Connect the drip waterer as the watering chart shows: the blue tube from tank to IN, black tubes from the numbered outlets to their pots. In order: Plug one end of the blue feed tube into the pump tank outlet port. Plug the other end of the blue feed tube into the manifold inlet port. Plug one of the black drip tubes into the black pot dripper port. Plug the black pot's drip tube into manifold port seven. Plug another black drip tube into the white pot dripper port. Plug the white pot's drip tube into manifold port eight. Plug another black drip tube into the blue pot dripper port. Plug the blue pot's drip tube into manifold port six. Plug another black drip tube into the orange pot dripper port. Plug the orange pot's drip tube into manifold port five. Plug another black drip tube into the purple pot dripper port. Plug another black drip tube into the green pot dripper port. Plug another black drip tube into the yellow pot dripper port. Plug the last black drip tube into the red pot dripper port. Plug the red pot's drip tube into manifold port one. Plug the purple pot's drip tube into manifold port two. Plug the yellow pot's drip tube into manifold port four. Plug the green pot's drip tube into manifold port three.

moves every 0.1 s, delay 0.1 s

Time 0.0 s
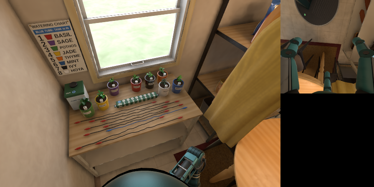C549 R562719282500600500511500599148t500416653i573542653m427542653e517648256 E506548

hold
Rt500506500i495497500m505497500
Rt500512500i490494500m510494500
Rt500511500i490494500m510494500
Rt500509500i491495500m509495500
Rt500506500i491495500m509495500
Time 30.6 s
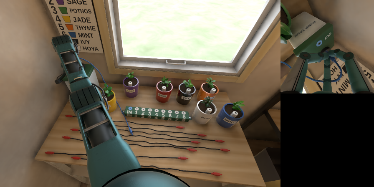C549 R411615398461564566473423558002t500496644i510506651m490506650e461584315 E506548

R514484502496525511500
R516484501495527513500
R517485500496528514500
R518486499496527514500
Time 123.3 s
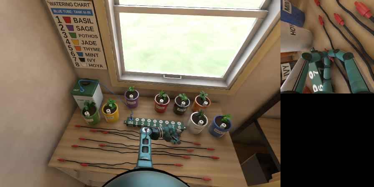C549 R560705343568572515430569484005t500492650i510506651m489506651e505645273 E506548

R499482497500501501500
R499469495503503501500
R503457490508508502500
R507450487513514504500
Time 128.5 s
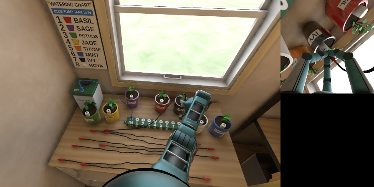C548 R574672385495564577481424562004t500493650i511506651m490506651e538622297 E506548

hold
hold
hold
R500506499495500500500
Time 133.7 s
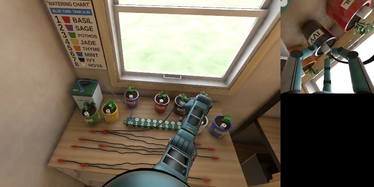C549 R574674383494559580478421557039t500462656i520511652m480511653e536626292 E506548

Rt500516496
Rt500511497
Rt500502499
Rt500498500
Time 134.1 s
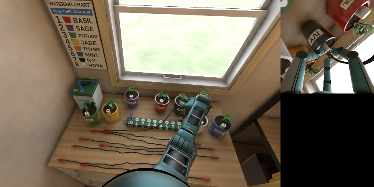C549 R574673384494559581478420557027t500481652i520511652m480511653e536626292 E506548

Rt500497501
hold
hold
hold
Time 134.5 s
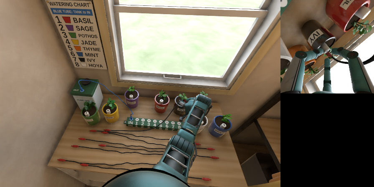C549 R574673384494559581478420556029t500478652i520511652m480511653e536626293 E506548

R499494499500499500500
R497486498499498501500
R494477495499495502500
R491469493499492502500
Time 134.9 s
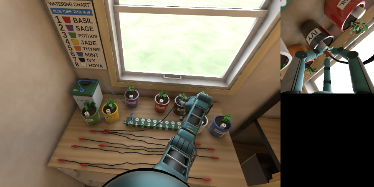C549 R573669383492559580478421557029t500478652i520511652m480511653e536626292 E506548

R488460488501488502500
R485453484504486501500
R483454477509486500500
R480460470513486500500
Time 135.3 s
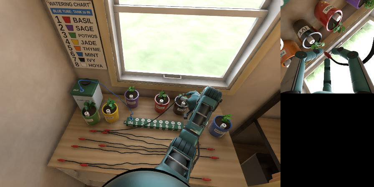C549 R567652378478556580470418549029t500478652i520511652m480511653e538626291 E506548

R477472462516489502500
R474483456519492504500
R472495451519497506500
R471503448518501509500
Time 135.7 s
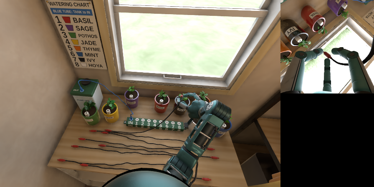C549 R557641362466536587467409525029t500478652i520511652m480511653e534636277 E506548

R471508447516506512500
R473509449514509514500
R476508453511510515500
R479506458508509514500
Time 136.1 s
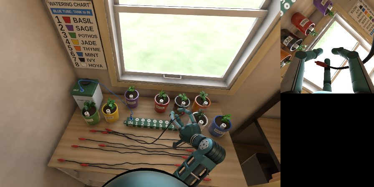C549 R546643340471511595485401507029t500478652i520511652m480511653e516648253 E506548

R483504465505507511500
R488501472503506508500
R493499479
R497497486501501502500
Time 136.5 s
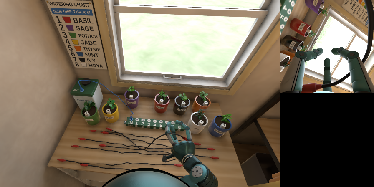C549 R540644326481501598499400501029t500478652i520511652m480511653e499650240 E506548

R499498493
hold
hold
hold
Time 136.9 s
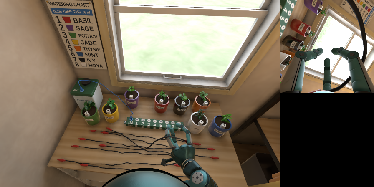C549 R539643323481501598500400501029t500478652i520511652m480511653e496650239 E506548

hold
hold
hold
hold
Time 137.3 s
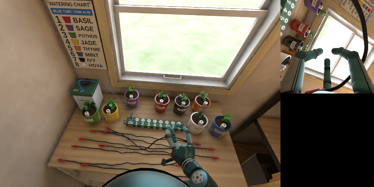C549 R539643324481501598500400501029t500478652i520511652m480511653e496650239 E506548

hold
hold
hold
hold
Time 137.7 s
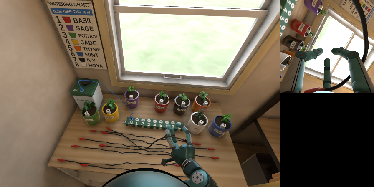C549 R539643324481501598500400501029t500478652i520511652m480511653e496650239 E506548

hold
R504499501499499500500t500495500i504502500m496502500
R508500502497498498500t500490500i509505500m491505500
R516508502493496493500t500485500i513507500m487508500
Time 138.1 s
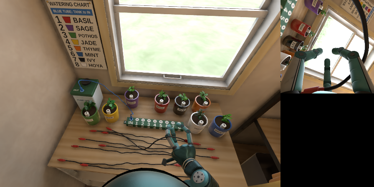C549 R540643324480502598500400502033t500475652i521512652m479512652e497650240 E506548

R523517501489495487500t500486500i513507500m487507500
R529524498485495482500
R531527495482494479500
R533528492479494479500
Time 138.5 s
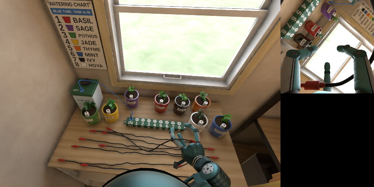C549 R550651323476523594479404518063t500460653i535520652m466520653e506650244 E506548

R533528490477494480500
R533528488476494481500
R533529486475494482500
R532529484474495485500
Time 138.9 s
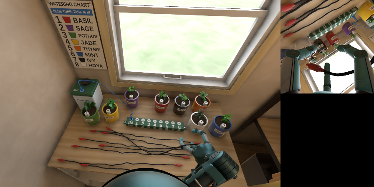C549 R564664318479558579451424543065t500459653i536520652m465520653e517649251 E506548

R530530482473497488500
R527532480471499491500
R524534478471501494500
R517536478473505498500
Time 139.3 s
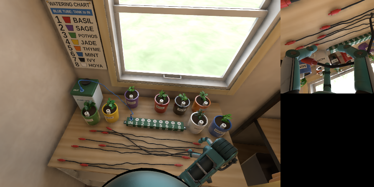C549 R577678309487586549439454565065t500459653i536521652m465520653e523646257 E506548

R509536479477509502500
R501532483484512504500
R496526488490512504500
R496521494495507502500
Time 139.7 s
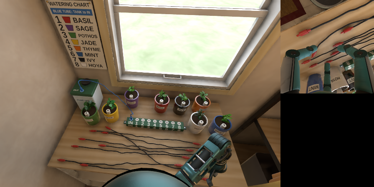C549 R580692301488596524450473582065t500459653i536521652m465520653e527645261 E506548

R498516498
R500509500
hold
hold
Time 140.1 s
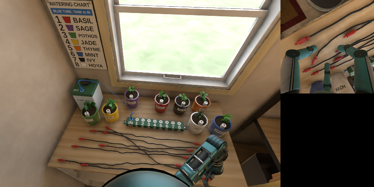C549 R579698300487597522453475585065t500459653i536521652m465520653e527645262 E506548

hold
hold
hold
hold
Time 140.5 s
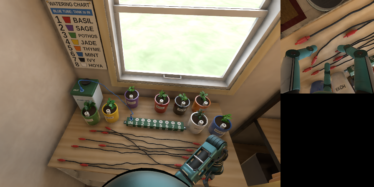C549 R579698300488597522453475585065t500459653i536521652m465520653e527645262 E506548

hold
hold
hold
hold
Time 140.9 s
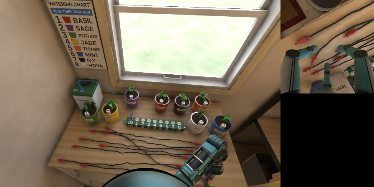C549 R579698300488597522453475585065t500459653i536521652m465520653e527645262 E506548

hold
R500499500t500501500m501500500
R501494501500498499500t500506500i495497500m505497500
R504488502500496496500t500512500i490494500m510494500
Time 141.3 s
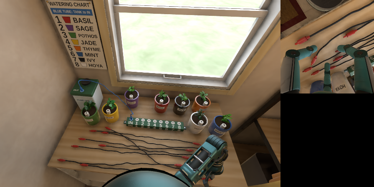C549 R579698300488597522453475585065t500460653i536520652m465520653e527645262 E506548

R508483503500493491500t500512500i490494500m511494500
R511481504501489485500t500512500i490494500m511494500
R513482504500484480500t500505500i491495500m505497500
R514484503498481476500t500505500i496498500m505497500
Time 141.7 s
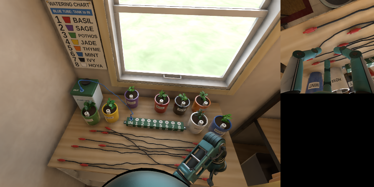C549 R583691301500598521439483578037t500474653i524514652m477514653e524645261 E506548

R512488502497480475500t500501500i499500500m501499500
R510491501496479475500t500508497i492496496m510494496
R507494499494479475500t500501500i498499500m502499500
R505496498493479476500t500506498i493496497m507496497
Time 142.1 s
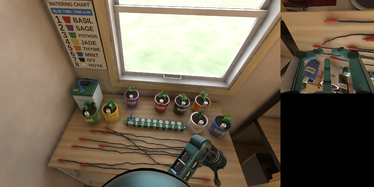C549 R589686302528594520418513556025t500480651i518511651m483510651e515648255 E506548

R502498498492479477500t500510496i488493494m512493494
R500500498491479478500t500498501i502501501m497501501
R497502498489478479500
R495504499488478481500
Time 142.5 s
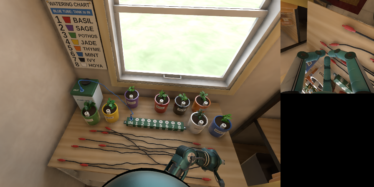C549 R591685301551583521415546526015t500483650i513508649m487507649e504650245 E506548

R492508499487477482500i504502502
R490513498487477484500
R487519498487479487500
R487523499489482491500
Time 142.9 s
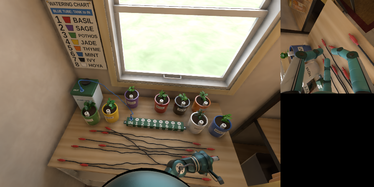C549 R588688300563574525427567488028t500478652i519511652m481511652e496650235 E506548

R491524500492487495500
R496521500496493498500
R501515501
R503509501
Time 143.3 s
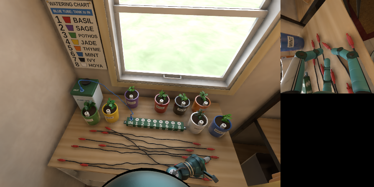C549 R584698300564572527435569470028t500478652i519511652m481511652e493649232 E506548

hold
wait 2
R500500500
hold
hold
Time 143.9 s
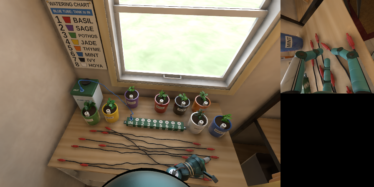C549 R585699301564572527434569470028t500478652i519511652m481511652e494649233 E506548

hold
R507503502
R513506504501500501500
R517507505
R516508506
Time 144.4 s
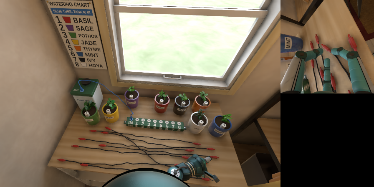C549 R588700302563572528434569471028t500478652i519511652m481511652e496650236 E506548

R514509506500499500500
R510510504
R507508503
R504506502
